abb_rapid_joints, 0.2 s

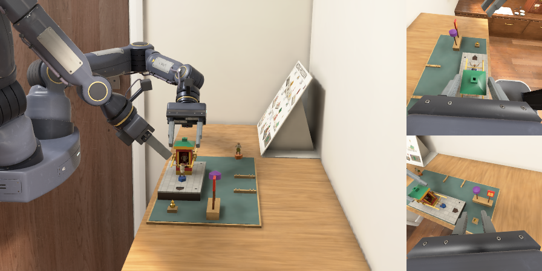R joints 35 15 25 131 133 5 2, 461 -215 164, 64 29 -71, 42 -91 0, 31. L joints 41 71 70 98 129 -50 -52, 490 26 120, 0 -73 -68, -100 0 0, 64. Torso joints 523. Base. Camera 627 -1510 550, -5 96 -26, 100 6 1
T_ROB_R: MoveAbsJ [34.8,15.4,24.8,130.8,133.3,5.4,2.5], vmax, fine, tool0;
T_ROB_R: g_MoveTo 31.0;
T_ROB_L: MoveAbsJ [41.3,71.5,70.2,97.8,129.3,-49.7,-52.0], vmax, fine, tool0;
T_ROB_L: g_MoveTo 64.3;
Set_torso [523.0];
Set_base [0.0,0.0,0.0];

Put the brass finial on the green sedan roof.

T_ROB_R: MoveAbsJ [39.9,17.0,29.3,130.3,129.8,4.8,3.1], vmax, fine, tool0;
T_ROB_L: MoveAbsJ [41.5,71.0,70.7,97.8,129.7,-50.2,-52.0], vmax, fine, tool0;
T_ROB_L: g_MoveTo 70.3;
